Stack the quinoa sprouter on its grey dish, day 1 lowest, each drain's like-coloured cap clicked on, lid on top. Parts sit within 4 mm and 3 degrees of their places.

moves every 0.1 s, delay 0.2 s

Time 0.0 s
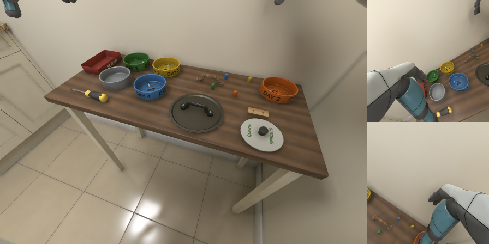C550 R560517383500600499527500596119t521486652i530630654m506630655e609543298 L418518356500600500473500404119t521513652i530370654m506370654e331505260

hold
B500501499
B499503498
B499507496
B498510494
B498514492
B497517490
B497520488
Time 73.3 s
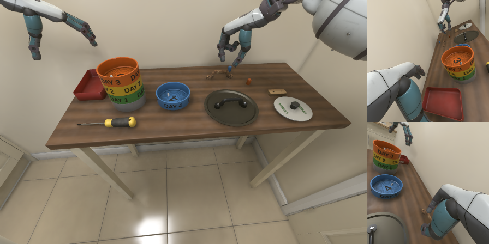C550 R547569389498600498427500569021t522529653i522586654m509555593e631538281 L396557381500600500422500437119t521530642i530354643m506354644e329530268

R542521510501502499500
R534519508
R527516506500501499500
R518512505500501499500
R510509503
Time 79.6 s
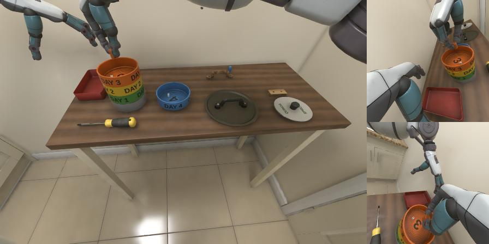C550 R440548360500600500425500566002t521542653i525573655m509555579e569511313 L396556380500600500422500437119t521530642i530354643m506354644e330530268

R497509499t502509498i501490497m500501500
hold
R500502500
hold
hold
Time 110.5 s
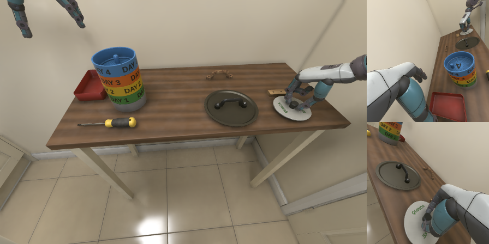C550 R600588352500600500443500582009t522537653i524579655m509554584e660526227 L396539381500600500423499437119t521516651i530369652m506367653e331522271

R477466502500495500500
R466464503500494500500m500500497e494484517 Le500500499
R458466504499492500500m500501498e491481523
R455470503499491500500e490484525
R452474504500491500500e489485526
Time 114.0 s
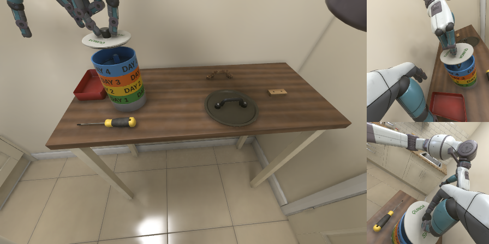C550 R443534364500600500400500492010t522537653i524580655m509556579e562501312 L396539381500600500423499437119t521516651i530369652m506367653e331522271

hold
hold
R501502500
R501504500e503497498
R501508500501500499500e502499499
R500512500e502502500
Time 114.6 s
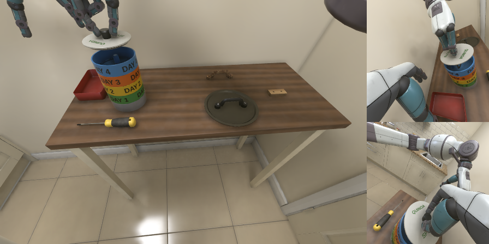C550 R443535364501600500400501492010t522537653i524580655m509556579e563500311 L396538381500600500423500437119t521516651i530369652m506367653e331522271

R500514500e503506501
R500514500
R500513499
R500511500
R500508500
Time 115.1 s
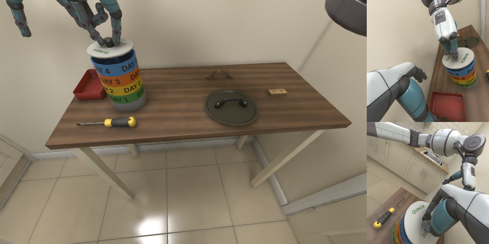C550 R443541363501600501400501492010t522537653i524580655m509556579e564502312 L396538381500600500423500437119t521516651i530369652m506367653e331522271

R500507500
R500504500
R501502500
R500501500
hold
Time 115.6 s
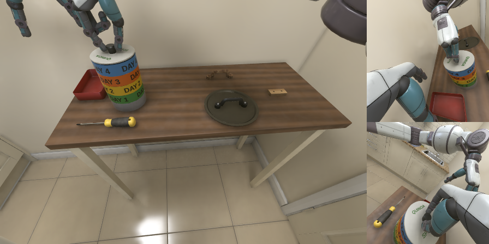C550 R444544363501600501400501492010t522537653i524580655m509556579e564504312 L396538381500600500423500437119t521516651i530369652m506367653e331522271

R500500500
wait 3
R500500500t500505499i500495499
R500501500t500499500i500499500
Ri500501500
Rt500499500
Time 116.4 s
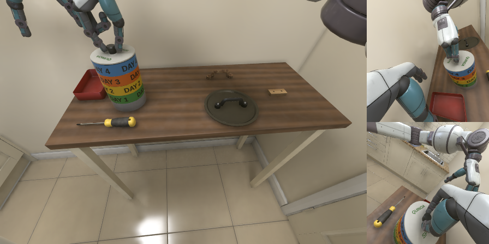C550 R443545364501600501400501492012t522536653i523580655m509556579e564505312 L396538381500600500423500437119t521516651i530369652m506367653e331522271

Ri500501500
R500499500t500499500i500501500
R500498500t500495500i499505500m500500501
R500497500t500491500i499509499m500499506
R500494500t500489500i499510499m500498509
R500489499500501500500t499501500i500498500m500498509
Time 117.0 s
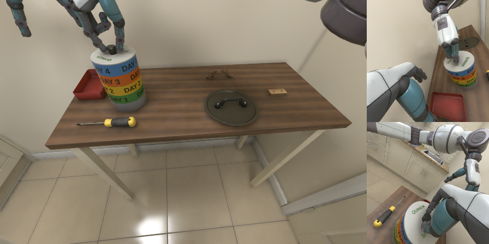C550 R443544364501600501400501492017t522533654i523584655m509556579e564505312 L396538381500600500423500437119t521516651i530369652m506367653e331522271

R504481499500503500500t499501500i500498500m500500507e504485495
R509474498500505500500t500499500i500501500m500501505e509479492
R520476496500510500500t500493500i499507500m500500503
R530483494500515500500t500490500i499510500m500500502
R536489494500517501500t500489500i499510500e542480481
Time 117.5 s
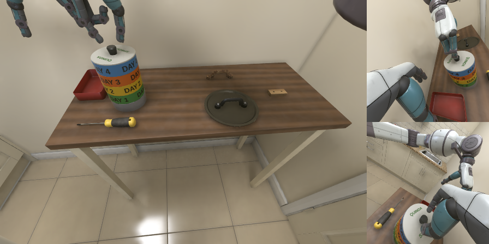C550 R448534363502600501400502501026t522526654i522591655m509554592e569497309 L396538381500600500423500437119t521516651i530369652m506367653e331522271

R537492493500518501500t500489500i500510500
R536496492500519500500i500506500
R535498492500519500500e537480475
R535499493500518501500e536480473
R536499493500518501500e533480472
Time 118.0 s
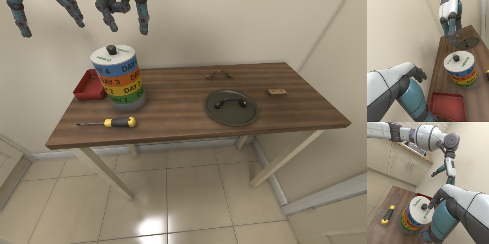C550 R467531359501600501406501534045t521513654i521603655m509554593e590487298 L396538381500600500423500437119t521516651i530369652m506367653e331522271

R537500493499518500500e531486474
R536501493499518500500e531499480
R536503493500519500500e531511485
R536504494500519500500e529508483
R536503493499518500500e526503481
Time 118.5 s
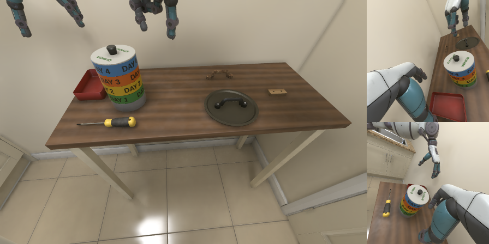C550 R484531356500600501421500561046t521513654i521603655m509554593e608484286 L396538381500600500423500437119t521516651i530369652m506367653e331522271

R535502492499518500500e525507483
R535504492500518500500e523505482
R535506494500518499500e521507484
R531506495500516499500e520511487
R526507495499514500500e515510490
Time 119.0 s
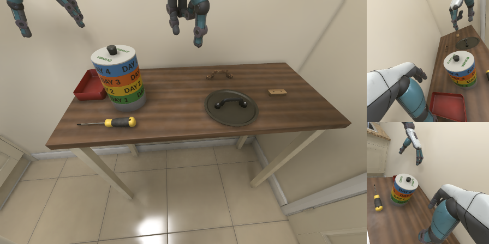C550 R505533352500600501449499586046t521513654i521603655m509554593e622487276 L396538381500600500423500437119t521516651i530369652m506367653e331522271

R521506496499511500500e512503489
R516506497500508499500
R511506498500506499500
R506506499
hold
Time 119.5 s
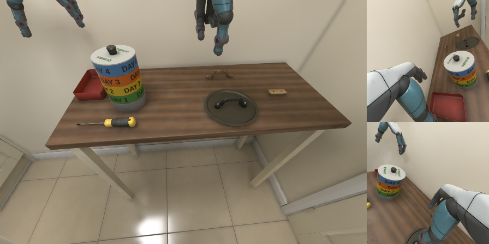C550 R516537350500600500466500594046t521513654i521603655m509554593e628489271 L396538381500600500423500437119t521516651i530369652m506367653e331522271

hold
R500500500
R500500499500501500500
hold
R500500500500500500500
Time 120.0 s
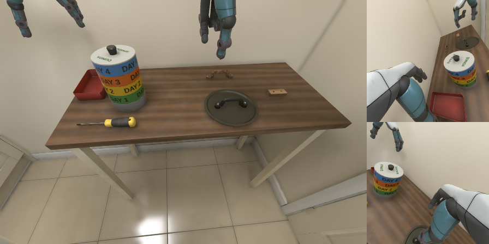C550 R516538350500600500467500594046t521513654i521603655m509554593e628490271 L396538381500600500423500437119t521516651i530369652m506367653e331522271

hold
hold
hold
hold
hold
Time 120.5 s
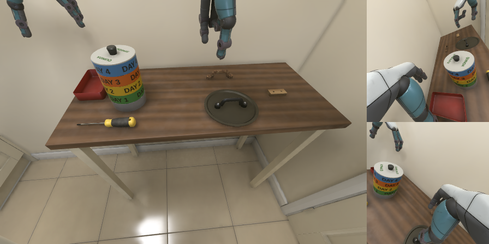C550 R516538350500600500467500594046t521513654i521603655m509554593e628490271 L396538381500600500423500437119t521516651i530369652m506367653e331522271

hold
hold
hold
hold
hold
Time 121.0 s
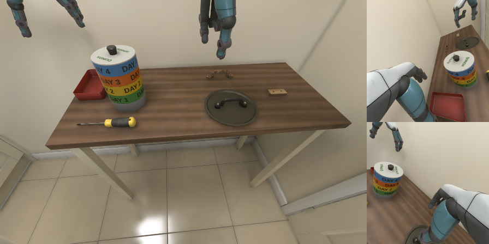C550 R516538350500600500467500594046t521513654i521603655m509554593e628490271 L396538381500600500423500437119t521516651i530369652m506367653e331522271

done
